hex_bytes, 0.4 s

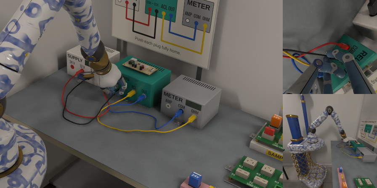R -40 818 1333, 29 85 44, 48 -53 70, 16, tips 0 27 106, 9 -6 143, -8 -6 143. Base. Camera 863, 3 53 85, 100 -6 0

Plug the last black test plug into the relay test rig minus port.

8058F0856800800800F2B8007F37FB8088108078047FF804800800800
